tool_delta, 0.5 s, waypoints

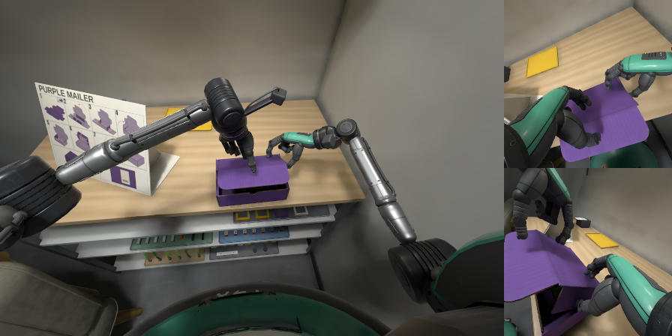R 86 471 404, -47 86 -22, -71 -22 67, 52, tips 14 14 125, 24 80 126, 7 80 125, -10 40 66, -21 39 59. L -4 394 338, 27 93 -25, 23 -31 -92, 57, tips 15 -11 125, 24 -83 126, 6 -82 125, -10 -40 66, -22 -39 60. Base. Head -7 50. Camera 574, 0 78 62, 100 0 0

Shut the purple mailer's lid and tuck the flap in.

R500499501500500500510t501494499i500508499m499502499r500500500l500500500 L497503511506500502499t500500500i499501500m500500500r500500500l500500500 B500500500 E500500
